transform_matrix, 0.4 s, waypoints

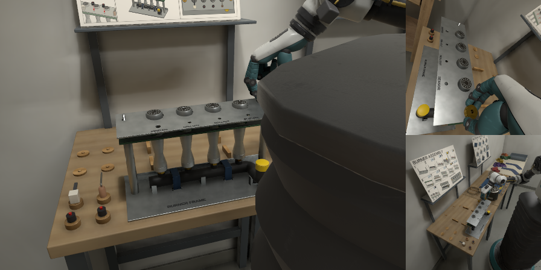R 363 -282 193, 0 0 -100, 88 47 0, 17, tips 14 31 124, 24 63 125, 6 64 125, -10 40 60, -21 40 54. Base. Camera 52 248 393, 62 -65 -44, -73 -68 -2
matrix: -0.470 0.883 -0.004 0.363 0.883 0.470 0.005 -0.282 0.006 -0.001 -1.000 0.193; gripper: 0.017; thumb: 0.014 0.031 0.124; index: 0.024 0.063 0.125; middle: 0.006 0.064 0.125; ring: -0.010 0.040 0.060; little: -0.021 0.040 0.054
base: 0.000 0.000 0.000

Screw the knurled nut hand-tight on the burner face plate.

matrix: 0.187 0.982 0.002 0.363 0.982 -0.187 0.000 -0.281 0.000 0.002 -1.000 0.194; gripper: 0.003; thumb: 0.018 0.045 0.120; index: 0.023 0.055 0.123; middle: 0.006 0.057 0.122; ring: -0.010 0.041 0.058; little: -0.021 0.040 0.053
